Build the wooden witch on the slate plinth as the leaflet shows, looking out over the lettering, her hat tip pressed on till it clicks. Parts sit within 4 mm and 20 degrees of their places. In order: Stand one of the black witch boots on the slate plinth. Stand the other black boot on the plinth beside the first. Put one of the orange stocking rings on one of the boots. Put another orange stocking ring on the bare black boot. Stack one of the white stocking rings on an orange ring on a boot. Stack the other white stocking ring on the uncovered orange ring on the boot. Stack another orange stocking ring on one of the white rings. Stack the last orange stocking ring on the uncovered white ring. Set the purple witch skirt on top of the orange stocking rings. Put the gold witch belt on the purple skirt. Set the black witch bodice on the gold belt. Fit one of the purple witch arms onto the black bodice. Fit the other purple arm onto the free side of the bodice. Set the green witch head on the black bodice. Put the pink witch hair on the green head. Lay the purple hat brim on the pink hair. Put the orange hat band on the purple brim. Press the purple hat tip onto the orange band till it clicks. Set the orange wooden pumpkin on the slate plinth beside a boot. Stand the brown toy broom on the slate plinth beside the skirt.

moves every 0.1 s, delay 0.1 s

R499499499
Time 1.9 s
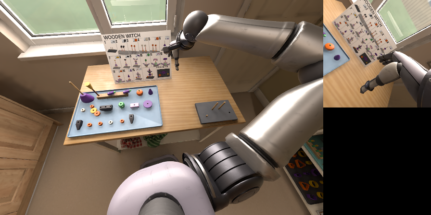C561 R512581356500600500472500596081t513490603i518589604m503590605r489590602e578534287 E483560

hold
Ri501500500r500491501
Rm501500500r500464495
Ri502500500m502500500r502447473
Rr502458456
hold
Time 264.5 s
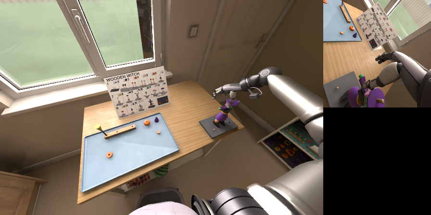C549 R572603348494600493423500564070t512498605i520580605m505581606r492534555e600561264 E493549

R432516477501486500500
R432516478501486500500
R432516478500485500500
R432516478500485500500e490491517
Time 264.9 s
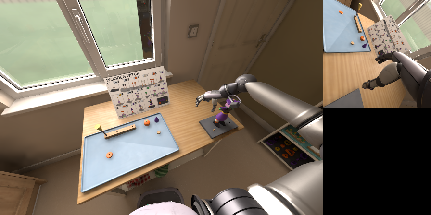C549 R550609340496600493414500551070t512498605i520580605m505581606r492534555e599559266 E493549

R432517477500486500500
R433517477501486501500
R433517477501486501500
R433518478500486501500
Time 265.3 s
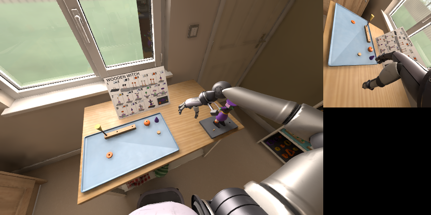C549 R527615333497600493407500536070t512498605i520580605m505581606r492534555e593555274 E493549

R432518478500486500500
R432519478500486500500
R433518478501486500500
R433519477501486500500
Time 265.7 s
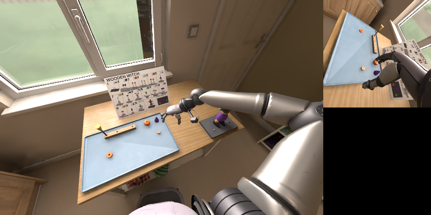C549 R505621326499600492402500520070t512498605i520580605m505581606r492534555e581550286 E493549

R433519477501486501500
R433519477501486501500e447505534
R433519477501486501500e446509531
R433520477501486500500
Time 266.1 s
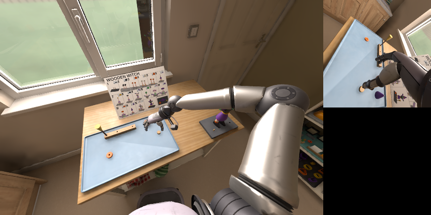C549 R483627319500600493400500504070t512498605i520580605m505581606r492534555e564550298 E493549

R433520477500486500500
R433520477500487500500
R433520477501487501500
R434521477501486501500
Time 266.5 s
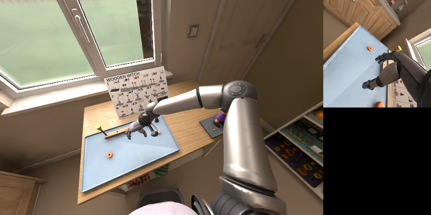C549 R461634312501600493401500488070t512498605i520580605m505581606r492534555e543555305 E493549

R434521478501486501500
R435522478501486500500
R437523478501487501500
R444524480501489501500
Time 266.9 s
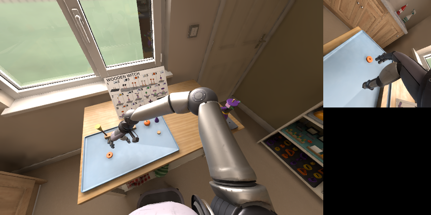C549 R439642305502600495404501471070t512498605i520580605m505581606r492534555e522565306 E493549

R455525484501491501500
R471523489
R484521494500497500500
R494514498
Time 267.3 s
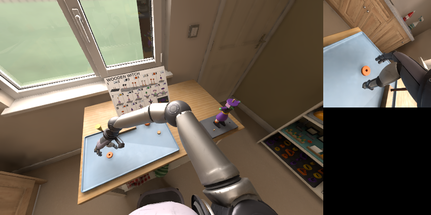C549 R425650300502600495407500462070t512498605i520580605m505581606r492534555e510575303 E493549

hold
hold
hold
R500500499
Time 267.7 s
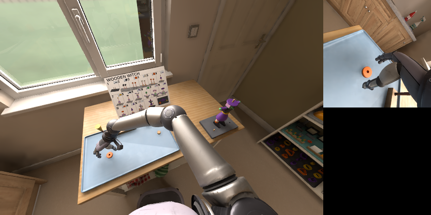C549 R424653300502600495408500462070t512498605i520580605m505581606r492534555e509577302 E493549

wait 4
R501500500
hold
hold
R501499499
hold
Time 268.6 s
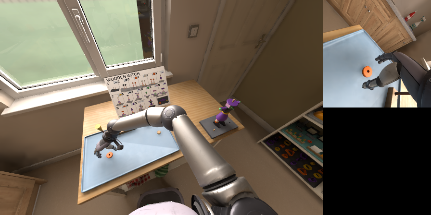C549 R424653300502600495408500462070t512498605i520580605m505581606r492534555e509577303 E493549

R500499499
hold
R499502499t501508500i500492500m500492500
R499505499t501501500i500499500m500499500
R498508498501499501500t500506500i500498500m500498499r500500499
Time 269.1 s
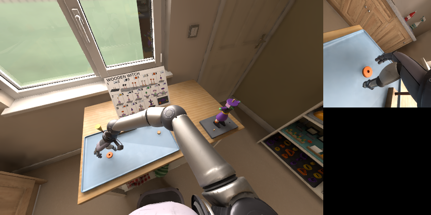C549 R424654299502600495408500462062t513502605i520576606m505577606r492534555e509577302 E493549

R498510498i500496500m500495500r501500500
R498511498i500496500m500495500r500500501
R499511499t500503500i500496500m500495500r500500501
R499511500t500503500i500496500m500496500
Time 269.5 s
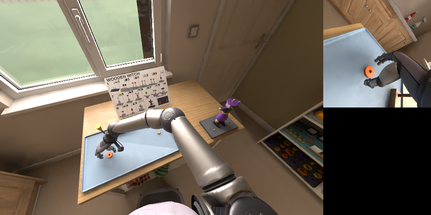C549 R423657299501600496408500461055t512506605i520573606m505573605r492534556e508580302 E493549

R500511500t500499500i500501500m500499500
R500509499t500504500i500498500m500498500r500500499
Rt500502500
Ri500499500m500498500
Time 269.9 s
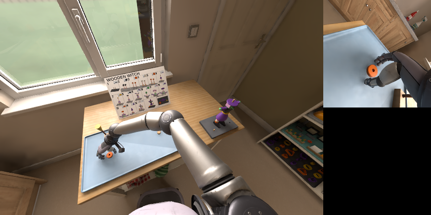C549 R423660299501600496408500461050t512508605i520570606m505570605r492534555e507582301 E493549

Rt500507499i500496499m500496499r500500498
Rt501508499m500495499r500500497
Rt500499500i500501500m500501500r500500501
Rt500502501i500496501m500497501
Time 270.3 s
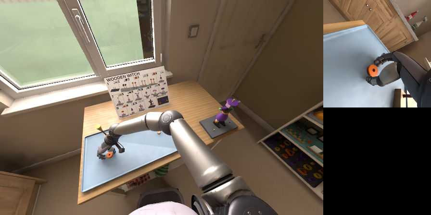C549 R423661299501600496408500461041t513514604i520568605m505567605r492534553e507582301 E493549

Rt500504501i500495501m500496501
Rt500504500i500495500
Rt500505500i500494500m500495500
Rm500494500
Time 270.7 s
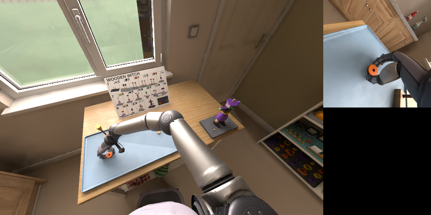C549 R423660299501600496408499461034t513517605i520562606m505564606r492534556e507582302 E493549

Rt500501500i500499500m500497500
Rt500505499i499497499m500498499r500500499
Rt501509498i499495499m500497499r500500497
R501498500m500497499
R500488500t501509498i500494499m500496499
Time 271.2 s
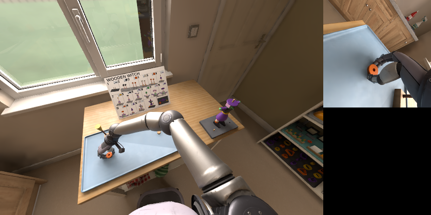C549 R423660299501600496408500461029t513520605i520561606m505561605r492534554e507582302 E493549

R502476500500501500500r500500498e508486505
R513465504500503500500i499493498r500500498e520472510
R528460508500506500500r500500498
R544461513500509500500
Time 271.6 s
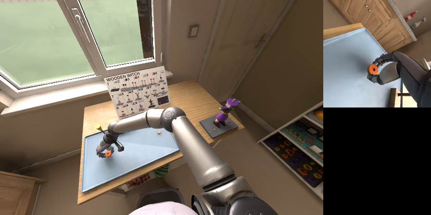C549 R426653300501600496407500463028t513520604i520560605m505561605r492534551e513574304 E493549

R555467516500511500500i500494499r500500498
R560471518499513500500
R562473519499513500500
R562474519499513500500i499494499r500501498
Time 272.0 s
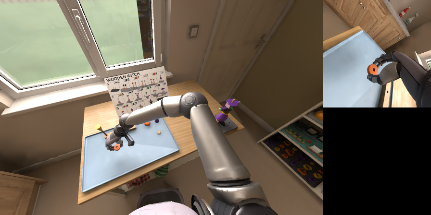C549 R443642306500600496403499475028t513520604i521560605m505560605r492534549e531560306 E493549

R562475519500513500500
R563476519500514499500
R563477519500514499500e561481481
R563477519499514499500m500498500r500501499e560487478
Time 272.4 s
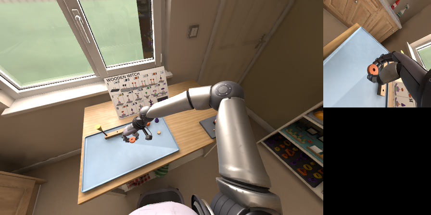C549 R464634313500600496400499491028t513520604i520560605m505560605r492535547e551551302 E493549

R562477519499513500500
R562477520500513500500
R562478519500513500500
R562478519500513499500
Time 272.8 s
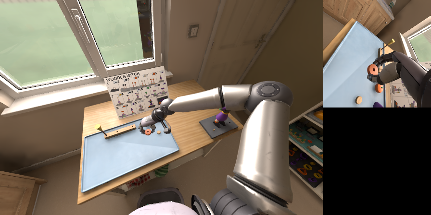C549 R486626319499600495400499507028t513520604i520560605m505561605r492536547e571548293 E493549

R563478519500513499500
R563478519500514499500
R563478519500514500500
R562479519500514500500
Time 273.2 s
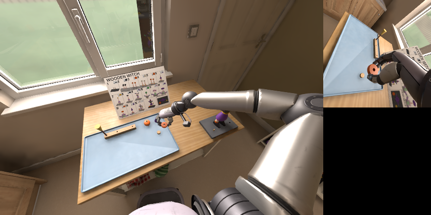C549 R507619326498600496403499522028t513520604i520560605m505561605r492536547e586549280 E493549

R562479520500513500500e532517465
R563479520499513499500e527519469
R563479520499514499500
R563479520500514499500
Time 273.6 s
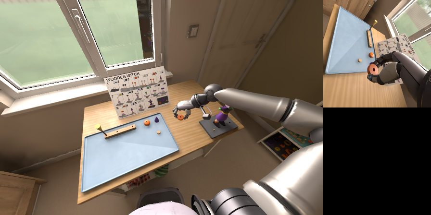C549 R528612333497600496407499537028t513520604i520560605m505561605r492536547e596555269 E493549

R563480520500514499500
R563480520500514499500
R563480520500514499500
R563480520500514500500
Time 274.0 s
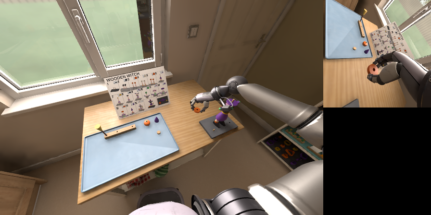C549 R550605340497600496415499552028t513520604i520560605m505561605r492536547e600560262 E493549

R564481520500513500500
R564481520500513499500
R564481520500514499500
R563482520500514499500
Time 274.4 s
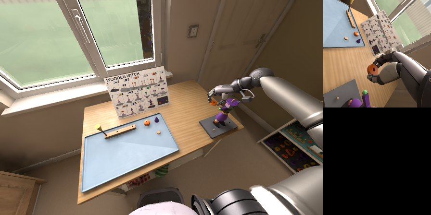C549 R572599347496600497424499565028t513520604i520560605m505561605r492536547e600559262 E493549

R561484519500514499500
R555488518500512499500
R547494515500510499500
R532503510500507500500
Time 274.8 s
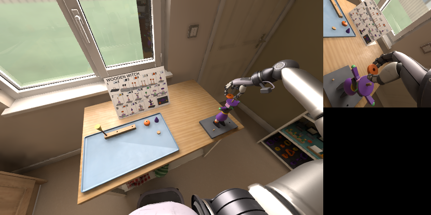C549 R592594353495600497435499576028t513520604i520560605m505561605r492536547e597556267 E493549

R517510505
R507510502
R502505500501501499500
hold
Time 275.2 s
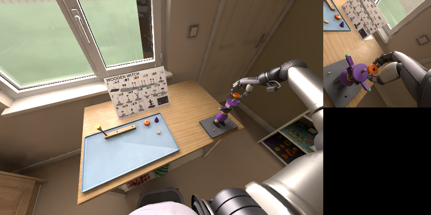C549 R599597355495600497438499579028t513520604i520560605m505561605r492536547e596557269 E493549

hold
hold
hold
hold
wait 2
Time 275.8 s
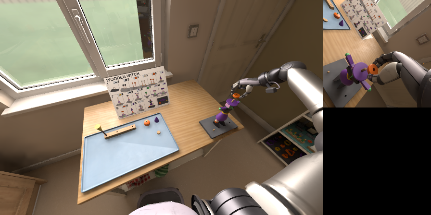C549 R599597355496600498439499579028t513520604i520560605m505561605r492536547e597557268 E493549

hold
hold
R498499500
hold
hold
R498499499
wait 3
R496501494501500499500
